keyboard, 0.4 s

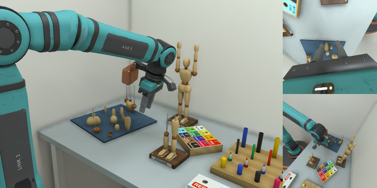R 23 423 1006, -22 97 12, -49 -1 -87, 38. Camera 577, 1 34 94, 100 -2 0

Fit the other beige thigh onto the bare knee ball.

> a44 f25 w53 k4 q12 l9
